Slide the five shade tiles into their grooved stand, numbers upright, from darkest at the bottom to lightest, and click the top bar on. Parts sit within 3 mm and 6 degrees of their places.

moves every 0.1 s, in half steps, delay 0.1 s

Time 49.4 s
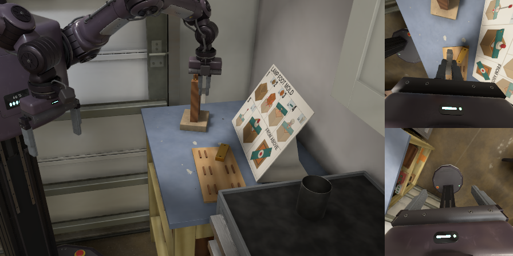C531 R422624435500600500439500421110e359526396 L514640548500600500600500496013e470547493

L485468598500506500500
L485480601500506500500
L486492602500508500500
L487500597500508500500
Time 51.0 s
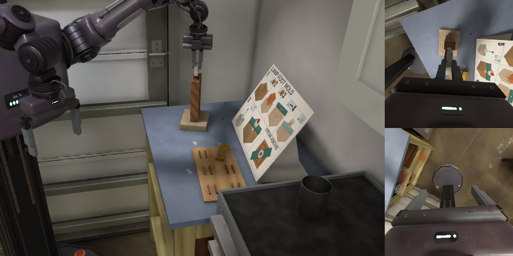C531 R422624435500600500439500421110e359526396 L509635592500600500599500486013e479547526

L496498498
hold
hold
L496508501
L494520499
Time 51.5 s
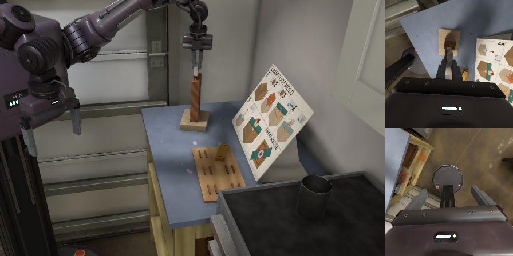C531 R422624435500600500439500421110e359526396 L509635592500600500599500486013e479547525

L496522498
L497518500
L497524500
L494532499
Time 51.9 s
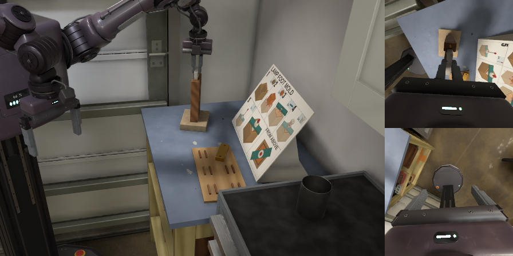C531 R422624435500600500439500421110e359526396 L509640592500600500599500486013e480550526

L496536501
L496534501
L497520500
hold
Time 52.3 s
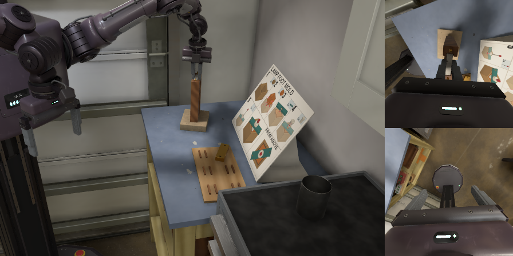C531 R422624435500600500439500421110e359526396 L509648592500600500599500486013e482554526

hold
L496498498500500500511
hold
hold
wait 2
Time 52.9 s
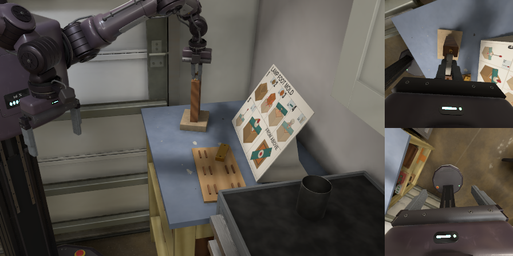C531 R422624435500600500439500421110e359526396 L509648592500600500599500486013e483554526

hold
L497488500
L498470501
L501450492500502500528
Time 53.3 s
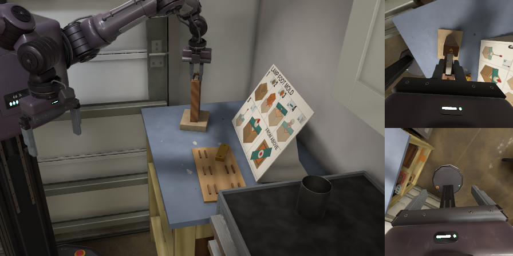C531 R422624435500600500439500421110e359526396 L509648592500600500599500486024e482554526

L506434476e479464481
L514440452500502500500
L527468423500504500500
L533500408500506500500
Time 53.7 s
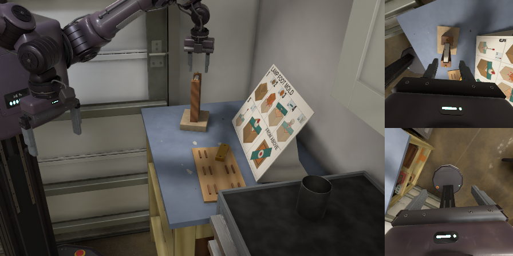C531 R422624435500600500439500421110e359526396 L511636587500600500599500485052e478547521

L534522407500506500500
L532540414500504500500
L529556422500504500500
L525566427500506500500
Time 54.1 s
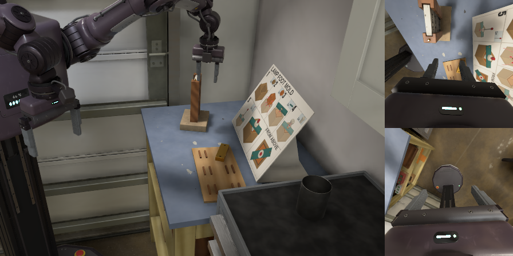C531 R422624434500600500439500421110e359526396 L520640566500600501598500481052e477549507

L523570431499506498500e508530472
L525572433499506498500
L523572434
L525574433500504500500
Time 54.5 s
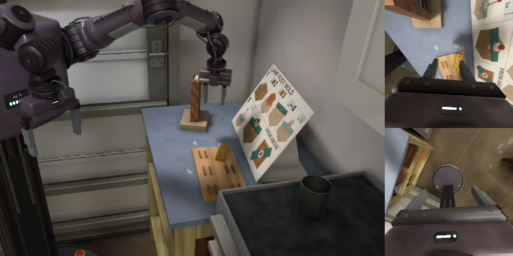C531 R422624435500600500439500421110e359526396 L526656551500600500597500477052e479556499

L525574433500506500500
L523572440499506498500
L518574449499504498500
L512564464499504498500e510538497
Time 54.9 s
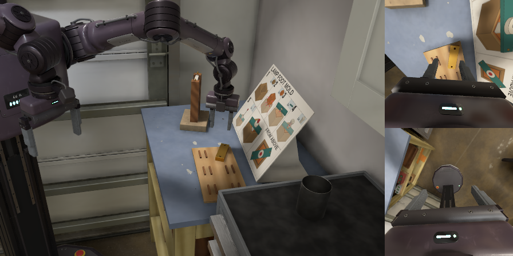C531 R422624435500600500439500421110e359526396 L532673536499600500596501473052e482566494

L505546481e510530502
L499526493502502499500e507520502
L497510500
hold
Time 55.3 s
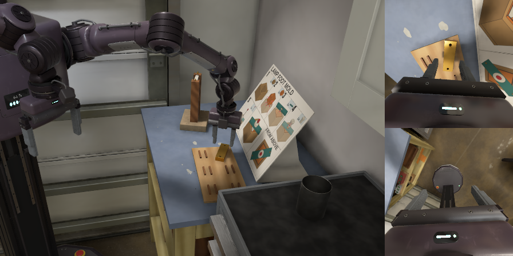C531 R422624435500600500439500421110e358526396 L534685531500600500596500471052e483573494

hold
hold
L497508500
L497522500
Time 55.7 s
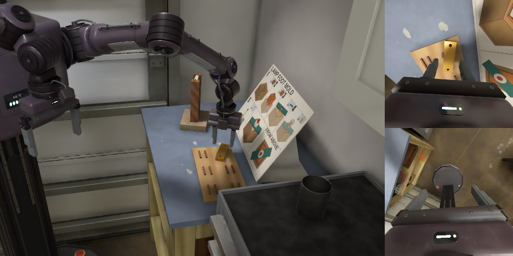C531 R422624435500600500439500421110e359526396 L534685531500600501596500471052e483573494

L497530500
L497532500499500498485
L497528500
L497522500500500500500
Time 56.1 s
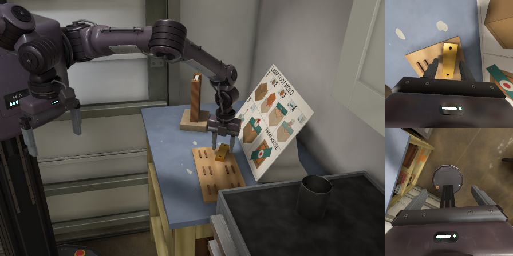C531 R422624435500600500439500421110e359526396 L534692531500600500596500471052e485577495

L497512500
L497502500
hold
L497496500500500500463
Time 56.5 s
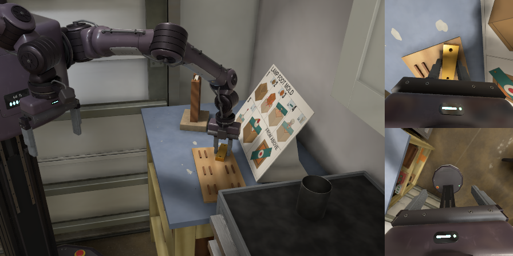C531 R422624435500600500439500421110e359526396 L534695531500600500596500471037e485580495

hold
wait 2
L497494500
L497480500
L497460500
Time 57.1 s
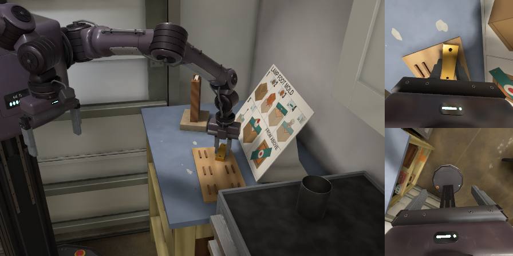C531 R422624435500600500439500421110e359526396 L534695531500600500596500471031e485579495

L494434505
L490412513e486446499
L483404530500498500500e485440507
L479406543500496500500e486446511
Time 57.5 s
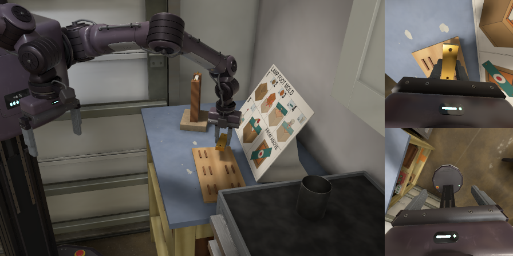C531 R422624435500600500439500421110e359526396 L533681533500600500596500471031e483571494

L477412553500494500500e488452517
L474414560500494500500
L473416559500494500500
L473416559500494500500
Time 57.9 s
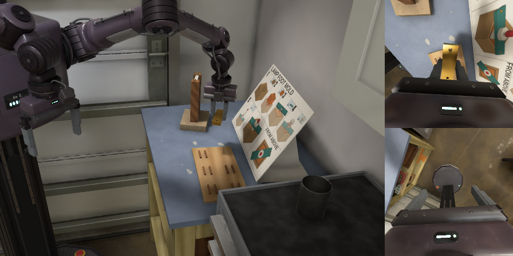C531 R422624435500600500439500421110e359526396 L529662544501600500597499475031e479559497

L472416560501494502500
L471420563501496502500
L468432571500496500500e493466545
L464448582500494500500
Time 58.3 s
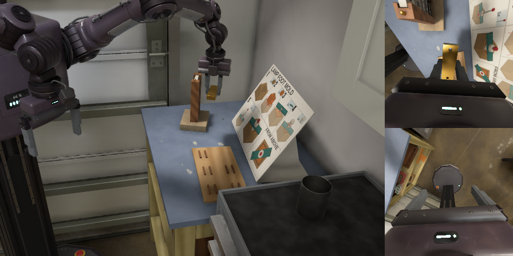C531 R422624435500600500439500421110e359526396 L523643558500600500598500479031e477551502

L460470590500494500500
L460488593500494500500
L462500589500494500500
L464506582500496500500
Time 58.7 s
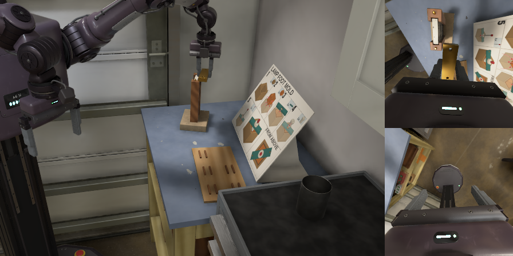C531 R422624435500600500439500421110e359526396 L515636577500600500599500483031e478547515

L471504563
L479502541502498499500
L488498517
hold
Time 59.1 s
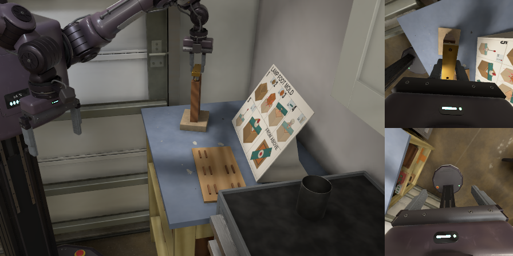C531 R422624435500600500439500421110e358526396 L509638592500600500599500485031e480549525

hold
hold
L498510501500498500500
L498520501
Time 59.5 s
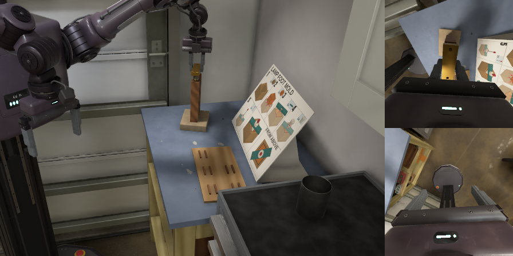C531 R422624435500600500439500421110e358526396 L509638592500600500599500485031e480549525

L497520500
L496514498
L496512498
L497512500e501502504
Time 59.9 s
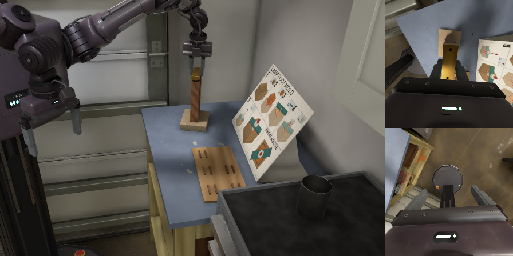C531 R422624435500600500439500421110e359526396 L509642592500600500599500486031e481551526

L497512500
L497518500
L497524500
L497528500
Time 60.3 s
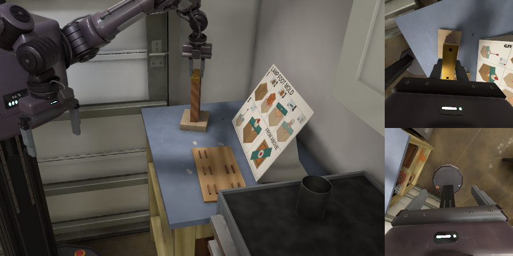C531 R422624434500600500439500421110e359526396 L509644592500600500599500486031e481551526

L497530500
hold
hold
L496516501
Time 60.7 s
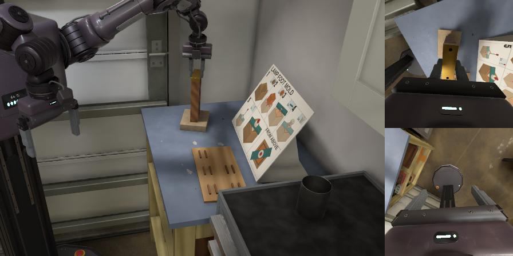C531 R422624434501600500439501421110e359526396 L509644592501600501599500486031e481552527

L496504501
L497498500
L496492498
hold
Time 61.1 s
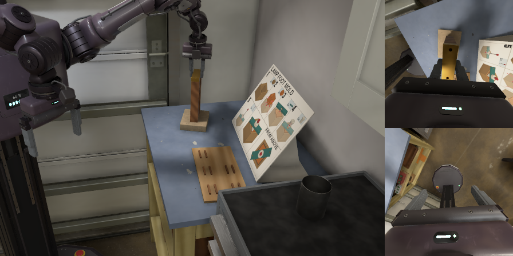C531 R422624435500600500439500421110e359526396 L509644592500600501599500486031e481552526

hold
hold
L494494499
L496498501498500501524
hold
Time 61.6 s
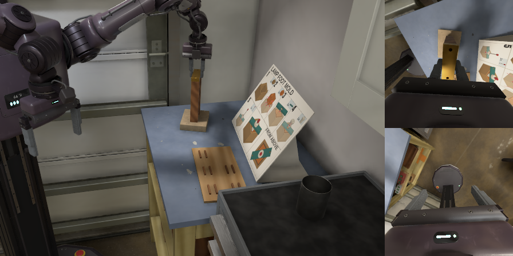C531 R422624435500600500439500421110e358526396 L509644592501600501599500486031e481551525

hold
hold
hold
hold
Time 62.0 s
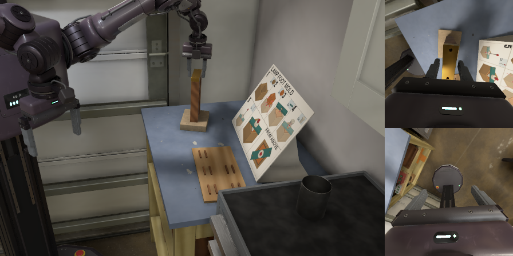C531 R422624435500600500439500421110e358526396 L509644592500600501599500486052e481552526

L497496497
L497484497
L496468498
L487450500
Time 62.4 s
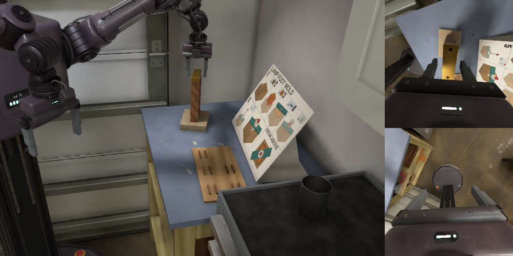C531 R422624435500600500439500421110e359526396 L509643592500600500599500486055e481551526

L476438502e473460499
L448444507e466454497
L424460511e477470491
L420470510e488486489
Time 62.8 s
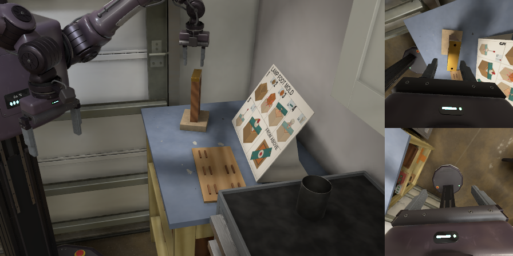C531 R422624435500600500439500421110e359526396 L504631593500600500599500486055e475543525

L430476509e484482493
L448482507e479476499
L464488504e484484500
L480494501
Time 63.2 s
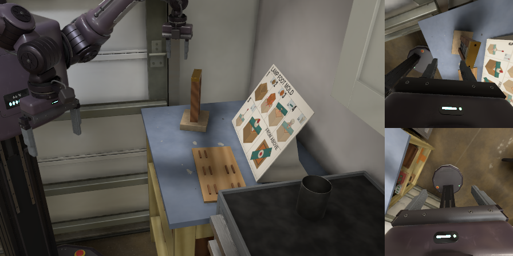C531 R422624435500600500439500421110e359526396 L489626595500600500599500486055e471538523

hold
hold
hold
hold
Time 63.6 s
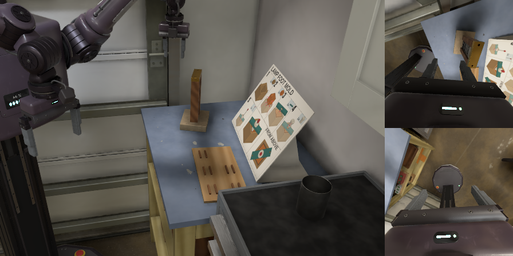C531 R422624435500600500439500421110e359526396 L487625595500600500599500486055e471538523

hold
hold
hold
hold
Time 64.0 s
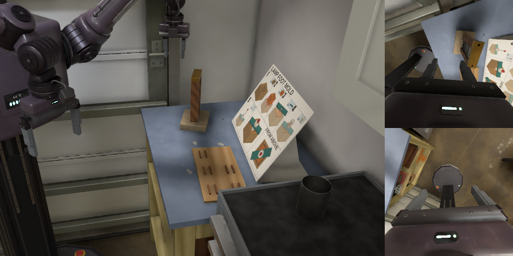C531 R422624435500600500439500421110e359526396 L487625595500600500599500486055e471538523

hold
hold
hold
hold
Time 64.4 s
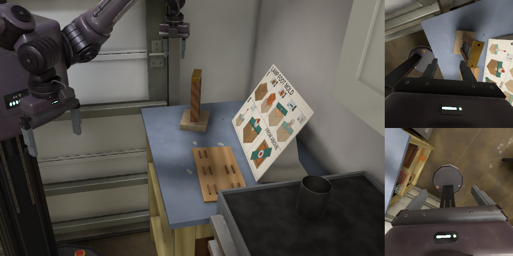C531 R422624435500600500439500421110e359526396 L487625595500600500599500486055e471538523

done
